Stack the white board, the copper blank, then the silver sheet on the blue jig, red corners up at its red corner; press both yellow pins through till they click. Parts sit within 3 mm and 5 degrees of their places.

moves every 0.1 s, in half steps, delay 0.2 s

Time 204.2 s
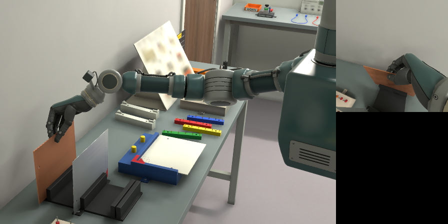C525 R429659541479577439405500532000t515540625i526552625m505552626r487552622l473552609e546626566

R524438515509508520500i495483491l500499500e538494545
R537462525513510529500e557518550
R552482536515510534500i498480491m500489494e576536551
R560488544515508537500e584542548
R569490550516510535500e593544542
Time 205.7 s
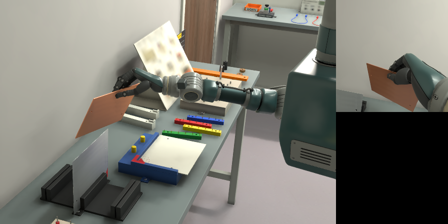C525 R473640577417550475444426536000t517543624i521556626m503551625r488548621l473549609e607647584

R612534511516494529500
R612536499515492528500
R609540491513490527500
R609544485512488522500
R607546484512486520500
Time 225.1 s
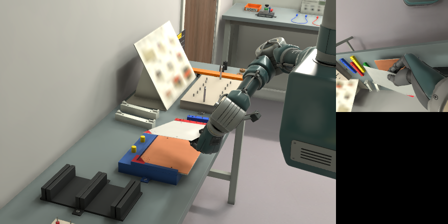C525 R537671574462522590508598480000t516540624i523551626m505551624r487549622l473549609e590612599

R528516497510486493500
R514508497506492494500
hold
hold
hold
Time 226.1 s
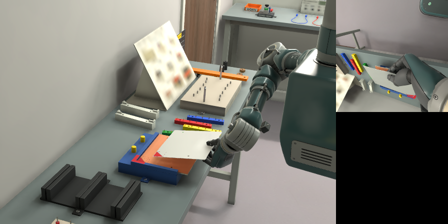C525 R542682574449517585519598493000t516540624i524550626m505551624r487549622l473549609e592616599

R498540493500500497500
R498528490
R498518490
R498508493
R500504494
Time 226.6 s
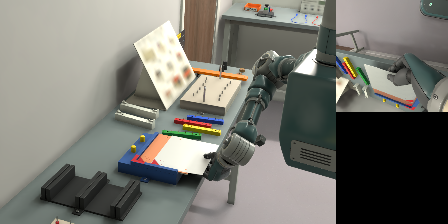C525 R541692572449517585522597493000t516540624i524551626m505550623r488548622l473549609e588623596

hold
hold
hold
Rt500511496i498493497m500499499r500499500
Rt499500500i500499500m500500501r500501500
Rt500499500i500501500m500501500l500501500
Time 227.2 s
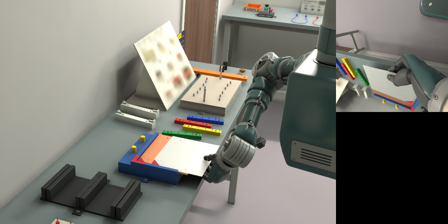C525 R541693572449517585521597493000t516540624i524551626m505550623r488547621l473549609e588624595

Rt500499500i500501500m500502500r500502500l500502500
Rt500499500i500502500m500503500r500503500l500503500
Rt500498500i500503500m500503500r500503500l500504500
Rt499493500i500512501m500507501r500507500l500508500
Ri499509500m500507501r500507500l498510500
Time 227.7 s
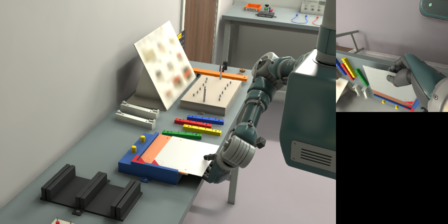C525 R541693572449518584522597493001t516537625i524553626m505552623r488549621l473551609e588624595

Rt499497499i498505499m500506501r500508500l499508500
Rt499501500i498500499r500507500l500506500
Rm499502501
Rt500501500l500501500
R511498503494498494500i499499500
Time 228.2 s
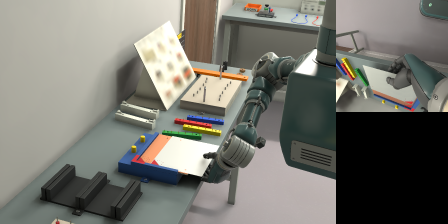C525 R541693572449518584522597493015t515532624i522562626m505560625r488559621l472563609e588624595

R533496512486494486500r500501501e541462523
R550494520478490479500
R556494520476490479500
R544490520474490478500
R527482524476490476500
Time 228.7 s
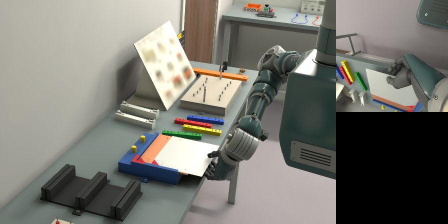C525 R547693574448529580530594486013t515533624i521561626m504561625r488562622l472564609e595617599

R512476528476490476500
R506474531474490478500
R498478526476490479500
R490486516477490481500
R480496506480492483500
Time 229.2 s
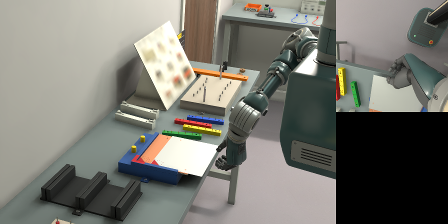C525 R554690580450554568548582471013t515533624i521561626m504561625r488562622l472564609e613604603

R476498502484494485500
R472498500488494489500
R470498499493496493500
R467500499494498494500
R467500499496498496500
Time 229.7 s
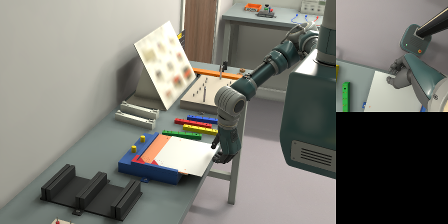C525 R549689583455573552563567461013t515533624i521561626m504561625r488562622l472564609e612600603

R466498501496498496500e469492501
R467498499496498496500
R470498499
R477500498497498497500
R486498497
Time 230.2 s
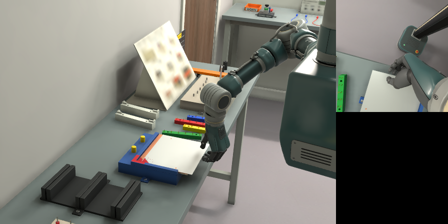C525 R541689583458577547567562459013t515533624i521561626m504561625r488562622l472564609e603599603

R493498499
R496498499
Rr500498499
hold
hold
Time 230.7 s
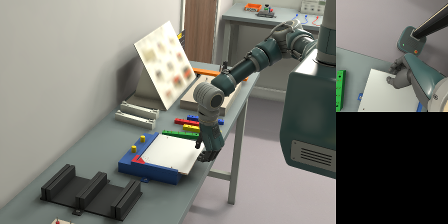C525 R537689583458579546568560458014t515533624i521561626m504561625r488564622l472564609e600599603

R521488487499506501500t500494500i500506500m501506500r499503499l500505500
R538478478496514504500m501507500r499504499
R532474475492524506500m500505500
R507476479490534507500m500501500r500502501l500502500
R483476480489538509500
R471476481489538509500m500499500
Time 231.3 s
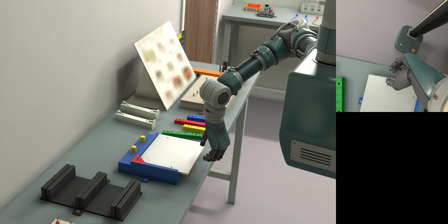C525 R542686580461579547563561451025t515527624i521567626m504568625r487567621l473569609e605598603

R464478479489538509500
R459482482487538510500
R453488485487538510500e474498498
R449492487487538510500e476498499
R445494488487536510500e470504496
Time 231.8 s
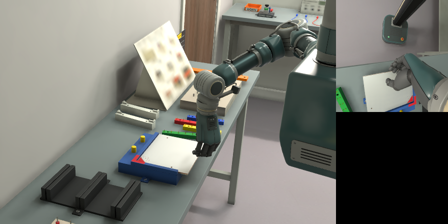C525 R535680576471581551537558428025t515527624i521567626m504567625r487568622l473569609e603598603

R443498490486536512500e476510496
R443498492486536512500e476508496
R445498494485536510500
R445496497485536510500
R445498500483536512500
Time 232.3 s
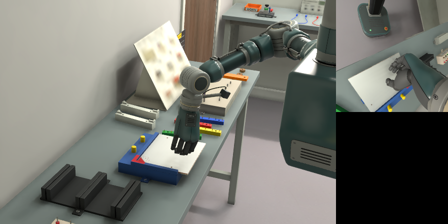C525 R521680573481585549506551414025t515527624i521567626m504567625r487568622l473569609e595599602

R445498502485536513500
R446496504485536510500
R449494504485536510500
R451492508483536512500
R454492511483534512500
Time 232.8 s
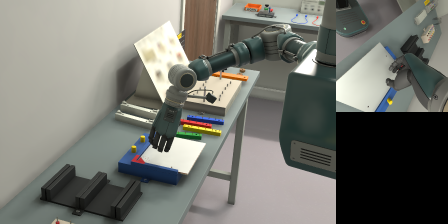C525 R507679574488590541473537411025t515527624i521567626m504567625r487568622l473569609e590602601

R455492512483534512500e487506496
R456494513483534512500e491502497
R456494516482536510500e490510496
R459500516482536510500e493516496
R461504518482536510500
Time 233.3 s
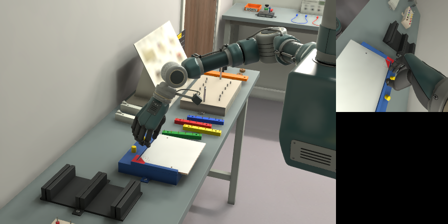C525 R495678576491595531443520420025t515527624i521567626m504567625r487568622l473569609e587603600

R462508519483534509500
R465510519485532507500
R475510515487526507500
R483508509492518506500
R492502503
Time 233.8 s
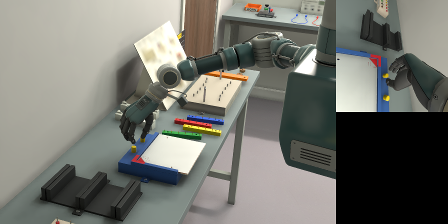C525 R485679581492598519422506438025t515527624i521567626m504567625r487568622l473569609e584607599

R499502499499504501500
R500500497
hold
hold
R503514494501498499500
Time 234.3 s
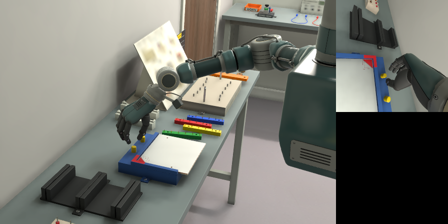C525 R482681583491599514415500447025t515527624i521567626m504567625r487568622l473569609e584609598

R506528494
R506534494
R504528496
R501522496
R500514497
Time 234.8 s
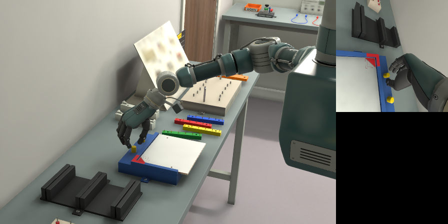C525 R483686582491599514415500447025t515527624i521567626m504567625r487568622l473569609e583611598

R500506497
R501502496
R501500496
hold
hold
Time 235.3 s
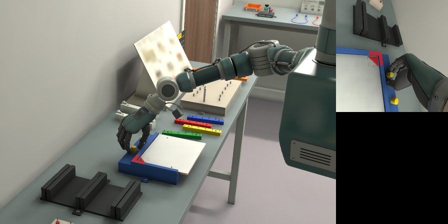C525 R483690582491599514415500447025t515527624i521567626m504567625r487568622l473569609e583613597

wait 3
R503498497
hold
hold
R501498496
hold
Rt501502501i500496500m500497500r500496500l500497500
Rt500504501i500494500m500495500r500494500l500495500
Rt500505500i500494500m500495500r500494500l500495500
Rt500506500i500494500m500495500r500494500l500495500
Rt500506500i500494500m500495500r500494500l500495500
Rt500505500i500494500m500495500r500494500l500495500
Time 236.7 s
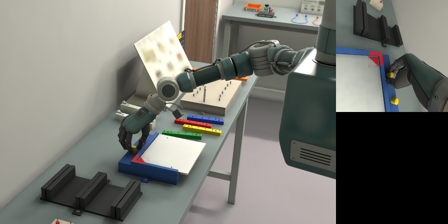C525 R483690582491599514415500447015t515531625i521561626m504562625r487562622l473564609e583613597

Rt500501499i500498499r500494500l500495500
Rt501506498i500496498m500499499l500494500
Rt501511496i500494497m500498498
Rt501515495i500493497
Rt501513496i499493498m500497499
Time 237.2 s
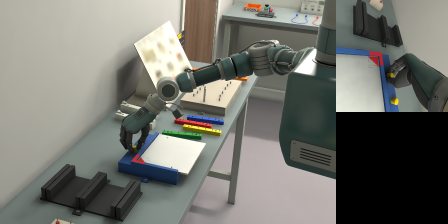C525 R483690582491599514415500447010t515533625i521558626m504559626r487553622l472556609e583613597

Rm500496498
Rt501511497
Ri499492497
hold
R501496499
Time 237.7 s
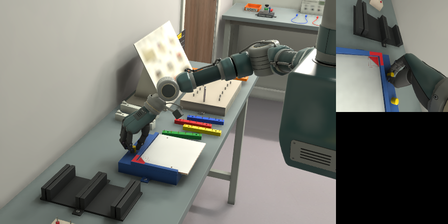C525 R483690582491599514415500447008t515536624i521558626m504559625r487553622l473554609e583613597

R501488499e499490501
R501476496
R501468496
R503466497
R504456496501502499500
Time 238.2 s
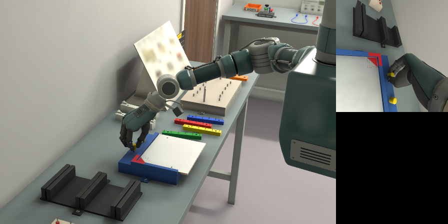C525 R483687582491599514415500447008t515535624i521557625m504559625r487553622l473554609e583611598

R508450491501506499500
R524458476500518500500
R543478461500530500500
R553490454500536500500
R554496452500536500500
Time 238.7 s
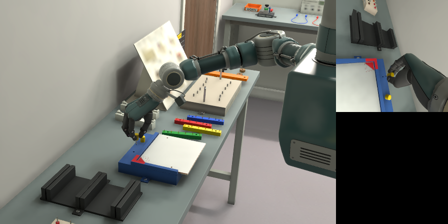C525 R486677579493599516411501454008t515535624i521557625m504559625r487553622l473554609e586606600

R553500454499538499500
R553498454499538499500e523510502
R552498455500538500500e518512501
R553498454500538500500e510514498
R553498454500540500500
